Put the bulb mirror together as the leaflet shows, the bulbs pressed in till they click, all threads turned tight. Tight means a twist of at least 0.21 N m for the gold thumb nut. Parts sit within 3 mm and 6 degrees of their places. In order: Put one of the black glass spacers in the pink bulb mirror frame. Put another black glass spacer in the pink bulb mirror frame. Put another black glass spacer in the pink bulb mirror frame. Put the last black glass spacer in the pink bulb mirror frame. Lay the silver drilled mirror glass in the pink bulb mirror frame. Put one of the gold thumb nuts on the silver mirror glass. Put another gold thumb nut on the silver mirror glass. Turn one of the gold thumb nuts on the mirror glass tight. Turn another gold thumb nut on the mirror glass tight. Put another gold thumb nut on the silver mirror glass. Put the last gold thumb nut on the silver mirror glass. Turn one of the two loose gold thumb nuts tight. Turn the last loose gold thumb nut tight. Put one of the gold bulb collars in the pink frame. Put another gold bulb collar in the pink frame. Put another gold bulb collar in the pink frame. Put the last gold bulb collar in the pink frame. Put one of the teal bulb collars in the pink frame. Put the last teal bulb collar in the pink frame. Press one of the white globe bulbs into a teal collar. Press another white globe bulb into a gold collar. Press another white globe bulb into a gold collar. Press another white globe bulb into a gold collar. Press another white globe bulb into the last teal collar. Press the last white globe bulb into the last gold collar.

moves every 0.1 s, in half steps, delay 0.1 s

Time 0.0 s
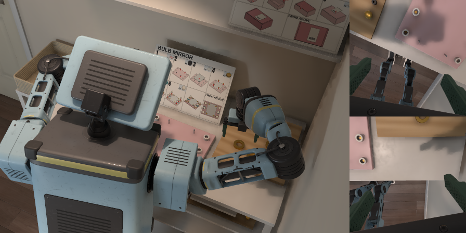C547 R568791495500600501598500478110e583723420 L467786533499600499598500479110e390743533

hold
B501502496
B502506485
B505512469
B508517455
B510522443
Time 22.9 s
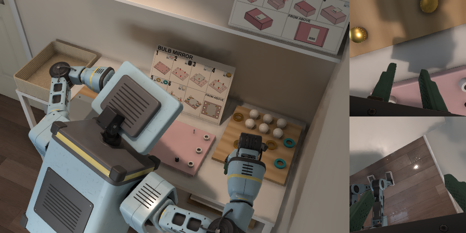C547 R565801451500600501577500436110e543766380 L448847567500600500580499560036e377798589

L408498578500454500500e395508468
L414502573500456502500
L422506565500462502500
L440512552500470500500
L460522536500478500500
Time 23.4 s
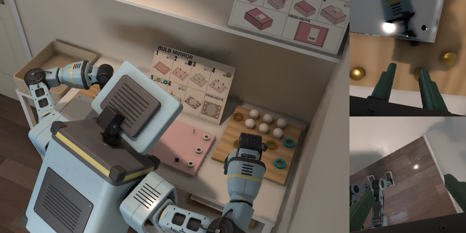C547 R565801451500600501577500436110e543766380 L426848586500600500550500586036e351801581

L479524518500488502500
hold
hold
L500500500
hold
L500512500
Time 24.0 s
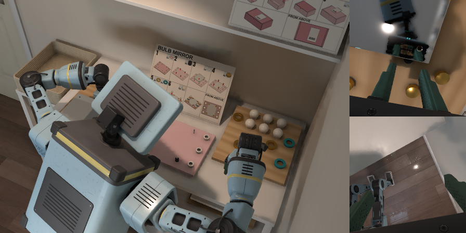C547 R565801451500600500577500436110e543766380 L422851589500600500544500590036e346803578

L500534500500500498500
L500548500
L500550500
L502536500
L500518500
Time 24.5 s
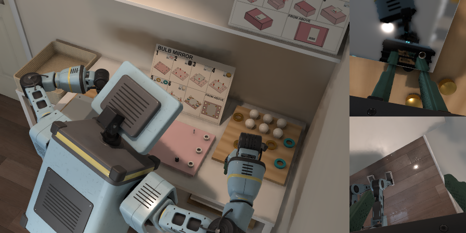C547 R565801451500600500577500436110e543766380 L422860590500600500544500590036e345805578

L500504500
hold
hold
L500500500500500500464
hold
hold
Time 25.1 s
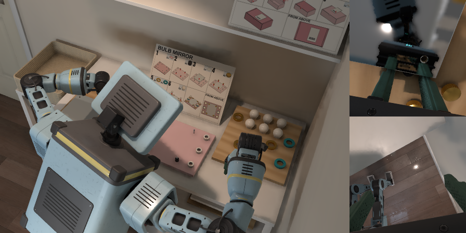C547 R565801451500600500577500436110e543766380 L422862589500600500544500590036e345806578

hold
L500500500
hold
L506498497
L513496494
L515496493
